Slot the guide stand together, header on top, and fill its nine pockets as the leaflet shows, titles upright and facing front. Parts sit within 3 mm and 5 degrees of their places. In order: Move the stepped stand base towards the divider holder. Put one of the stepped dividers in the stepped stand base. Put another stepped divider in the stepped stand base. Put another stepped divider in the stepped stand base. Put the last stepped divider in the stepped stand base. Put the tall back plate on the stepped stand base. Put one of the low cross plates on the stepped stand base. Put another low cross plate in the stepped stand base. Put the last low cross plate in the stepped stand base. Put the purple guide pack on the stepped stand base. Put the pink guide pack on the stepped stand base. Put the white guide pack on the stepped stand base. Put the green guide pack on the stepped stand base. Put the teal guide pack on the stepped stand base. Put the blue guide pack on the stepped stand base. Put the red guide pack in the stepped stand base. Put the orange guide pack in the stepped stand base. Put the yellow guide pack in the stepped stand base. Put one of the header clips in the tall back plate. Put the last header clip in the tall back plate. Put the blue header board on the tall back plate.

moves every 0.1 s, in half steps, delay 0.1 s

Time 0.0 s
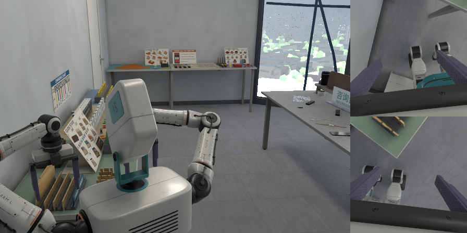C518 R459669572500600500583500556128e533613571 L390657506500600500583500556128e356603440

hold
R500496500 L500496500
R500488500e500488500 L500488500e500488500
R500474500e500474500 L500476500e500474500
R500464500e500464500 L500464500e500464500
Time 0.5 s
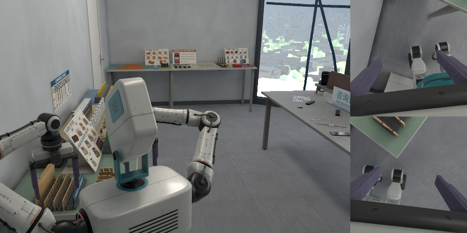C518 R459666572500600500583500556128e533612571 L390655506500600500583500556128e356602440

R500454500e499458498 L500454500e501460502
R500450500e499458498 L500450500e503458501
R500456500e500460500 L500456500e502460499
R500462500e500462500 L500462500e500460500
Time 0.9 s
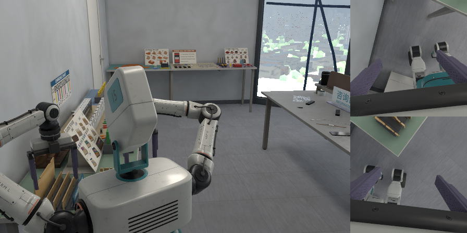C518 R459656572500600500583500556128e533603571 L390645506500600500583500556128e356593440

R500462500e500460500 L500462500e500460500
R500464500e500462500 L500462500e498462501
R500462500e500462500 L500462500e500462500
R500464500e500462500 L500464500e500462500
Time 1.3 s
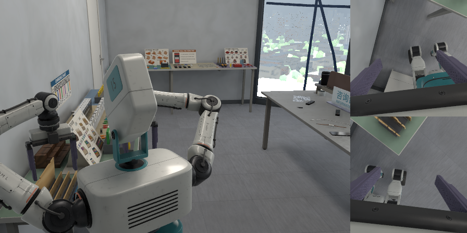C518 R459648572500600500583500556128e533594571 L390636506500600500583500556128e356584440

R500462500e500462500 L500462500e500462500
R500462500e500462500 L500462500e500462500
R500462500e500462500 L500462500e500462500
R500462500e500462500 L500462500e500462500
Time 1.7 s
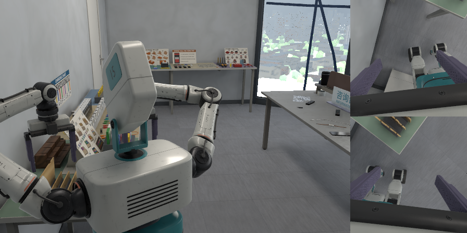C518 R459639572500600500583500556128e533586571 L390628506500600500583500556128e356576440

R500464500e500462500 L500464500e500462500
R500464500e500462500 L500462500e500462500
R500464500e501462502 L500464500e500462500
R500472500e501464502 L500472500e497464499
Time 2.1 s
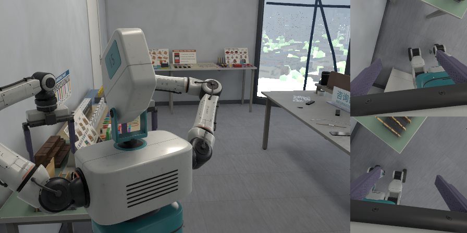C518 R459631572500600500583500556128e533577571 L390619506500600500583500556128e356567440

R500484500e501476502 L500486500e497476499
L500496500
hold
hold
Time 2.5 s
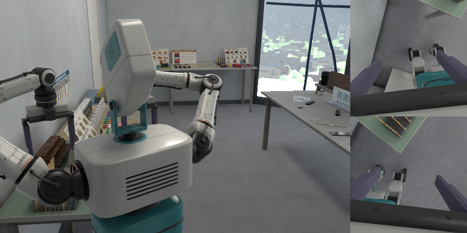C518 R459628572500600500583500556128e534572571 L390617506500600500583500556128e356562440

hold
hold
B500500499
B500500493
R500500500 B500500485
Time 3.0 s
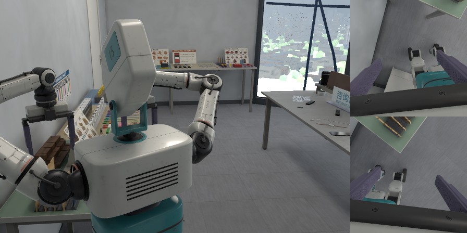C518 R460628572500600500583500556128e534572571 L390617506500600500583500556128e356562440

B500500477
B500500470
B500500462
R503500501 L501500502 B500500455
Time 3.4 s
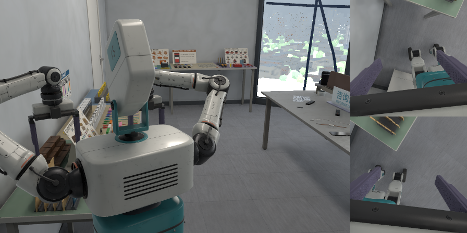C518 R468628572500600500587500549128e541572567 L394617512500600500587500549128e355562448

B500500448
B500500442
B500500437
B500500432
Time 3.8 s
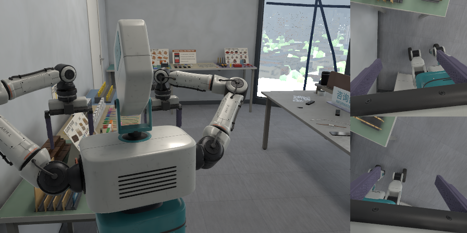C518 R487628572500600500594500534128e556572555 L403617525500600500594500534128e354562467

B500500428
B500500424
B500500422
B500500420
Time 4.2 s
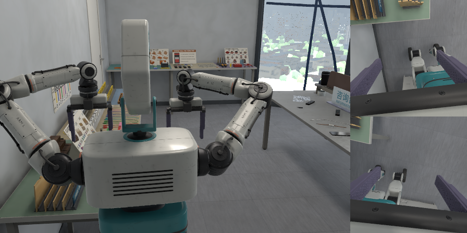C518 R511628566500600500599500512128e575573534 L419617539500600500599500512128e358562493

B500500419
B500500419
B500500420
B500500421
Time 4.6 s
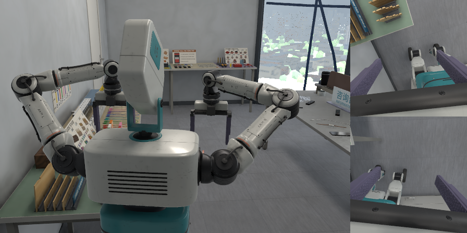C518 R535628553500600500599500487128e589573506 L440617550500600500599500487128e369562520

B500500423
B500500426
B500500430
B500500435
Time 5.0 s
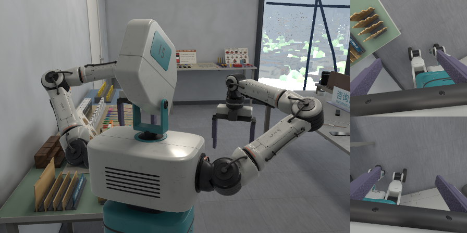C518 R555628536500600500593500464128e596573478 L461617555500600500593500464128e386562543

B500500440
B500500445
B500500452
B500500459
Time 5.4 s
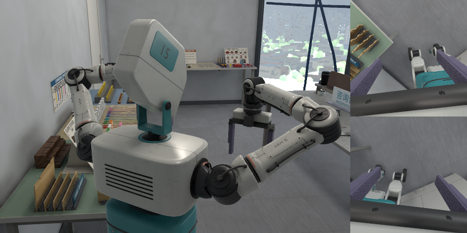C518 R567628520500600500586500448128e597573454 L478617555500600500585500448128e402562558

B500500466
B500500473
R498500501 B500500481
L498500501 B500500490
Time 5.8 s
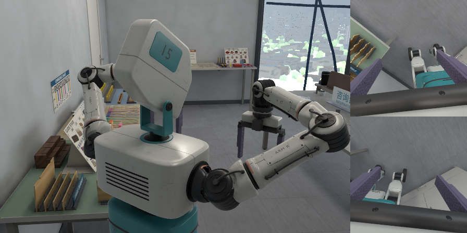C518 R572628510500600500580500440128e595573440 L487617554500600500580500440128e413562565

hold
B504500502
B510500505
L501500502 B516500509
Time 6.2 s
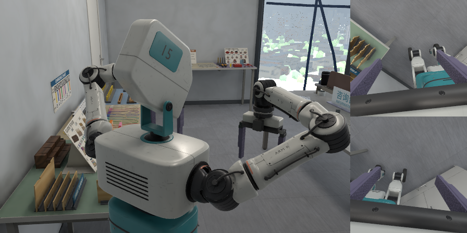C518 R572628510500600500580500440128e595572439 L488616555500600500580500440128e415562566

B522500512
B527500514
B532501517
R501500502 B537501520
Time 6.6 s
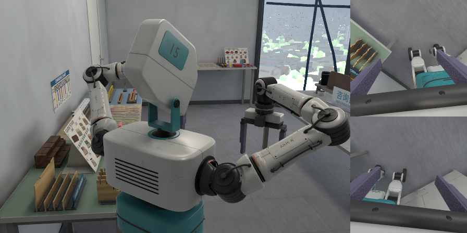C518 R577628523500600500582500443128e601572451 L490616564500600500582500443128e417562571

R499500503 B542501522
B546501525
B550501528
R499500503 B554501530
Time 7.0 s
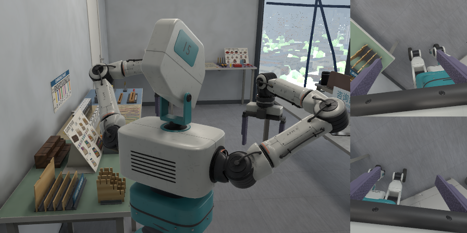C518 R583628546500600500586500449128e612572475 L494616581500600500586500449128e420562582

B558502531
B562502533
B565502535
B567502536
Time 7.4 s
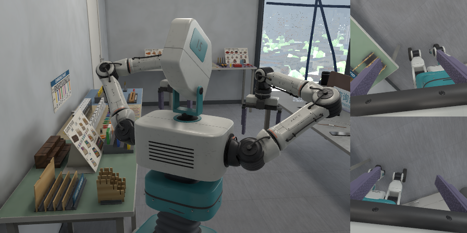C518 R589628578500600500591500458128e625572509 L497616604500600500591500458128e423562598

L498500501 B569502537
B570503538
B571503539
B572503539
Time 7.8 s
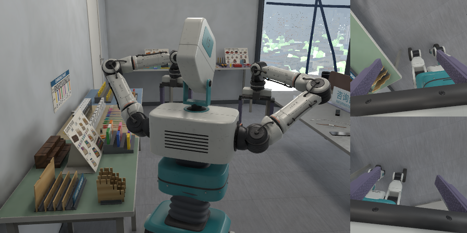C518 R592628617500600500595500468128e636572552 L498616631500600500595500468128e425562616

B573502539
B573502539
B572503539
B570503538
